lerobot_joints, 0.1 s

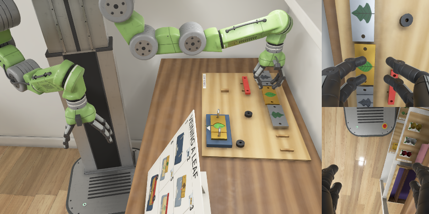R joints -45 -40 86 68 117 151 72, 316 38 92, 0 0 -100, 0 100 0, 126, tips 18 -74 147, 18 74 147, -18 74 147, -18 -74 147. L joints 84 25 53 25 47 -130 39, 139 743 103, 0 -1 -100, -24 -97 1, 33, tips 18 25 147, 18 -24 147, -18 -24 146, -18 24 146. Torso joints 645. Base. Camera 1057 242 755, -79 6 -61, 12 99 -7
{"right_j1.pos": -44.9, "right_j2.pos": -39.9, "right_j3.pos": 86.2, "right_j4.pos": 67.8, "right_j5.pos": 117.2, "right_j6.pos": 151.3, "right_j7.pos": 72.0, "right_grip.pos": 100, "right_thumb_x.pos": 18.4, "right_thumb_y.pos": -73.8, "right_thumb_z.pos": 146.7, "right_index_x.pos": 18.4, "right_index_y.pos": 73.6, "right_index_z.pos": 146.7, "right_middle_x.pos": -18.4, "right_middle_y.pos": 73.6, "right_middle_z.pos": 146.7, "right_ring_x.pos": -18.4, "right_ring_y.pos": -73.6, "right_ring_z.pos": 146.7, "left_j1.pos": 83.9, "left_j2.pos": 25.2, "left_j3.pos": 53.2, "left_j4.pos": 24.8, "left_j5.pos": 47.3, "left_j6.pos": -130.2, "left_j7.pos": 39.5, "left_grip.pos": 26, "left_thumb_x.pos": 18.4, "left_thumb_y.pos": 25.5, "left_thumb_z.pos": 146.6, "left_index_x.pos": 18.4, "left_index_y.pos": -23.6, "left_index_z.pos": 146.6, "left_middle_x.pos": -18.4, "left_middle_y.pos": -24.0, "left_middle_z.pos": 146.4, "left_ring_x.pos": -18.4, "left_ring_y.pos": 23.8, "left_ring_z.pos": 146.3, "t1.pos": 645.1, "forward.pos": 0.0, "left.pos": 0.0, "turn_left.pos": 0.0}

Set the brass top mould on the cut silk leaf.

{"right_j1.pos": -44.8, "right_j2.pos": -40.1, "right_j3.pos": 86.3, "right_j4.pos": 67.8, "right_j5.pos": 117.2, "right_j6.pos": 151.3, "right_j7.pos": 71.9, "right_grip.pos": 100, "right_thumb_x.pos": 18.4, "right_thumb_y.pos": -73.8, "right_thumb_z.pos": 146.7, "right_index_x.pos": 18.4, "right_index_y.pos": 73.6, "right_index_z.pos": 146.7, "right_middle_x.pos": -18.4, "right_middle_y.pos": 73.6, "right_middle_z.pos": 146.7, "right_ring_x.pos": -18.4, "right_ring_y.pos": -73.6, "right_ring_z.pos": 146.7, "left_j1.pos": 85.9, "left_j2.pos": 33.9, "left_j3.pos": 44.0, "left_j4.pos": 22.8, "left_j5.pos": 44.3, "left_j6.pos": -125.6, "left_j7.pos": 34.1, "left_grip.pos": 50, "left_thumb_x.pos": 18.4, "left_thumb_y.pos": 40.4, "left_thumb_z.pos": 146.6, "left_index_x.pos": 18.4, "left_index_y.pos": -40.1, "left_index_z.pos": 146.6, "left_middle_x.pos": -18.4, "left_middle_y.pos": -40.5, "left_middle_z.pos": 146.4, "left_ring_x.pos": -18.4, "left_ring_y.pos": 40.4, "left_ring_z.pos": 146.3, "t1.pos": 645.1, "forward.pos": -0.1, "left.pos": 0.2, "turn_left.pos": 0.0}
